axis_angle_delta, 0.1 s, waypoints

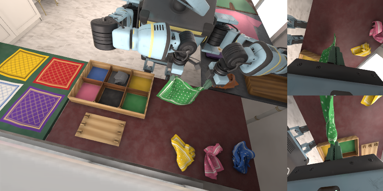R 333 53 276, 0 2 -100, 100 -1 0, 2. L 332 235 271, 0 -1 -100, 96 27 0, 2. Base. Camera 785 -43 793, -51 -4 -86, -22 97 9

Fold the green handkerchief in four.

right rotation: -0.02 0.01 1.00 0.1; gripper: 0.1
left position: 0.0 0.0 0.0; rotation: -0.12 -0.11 0.99 0.4; gripper: 0.1
base: -0.1 0.0 0.0
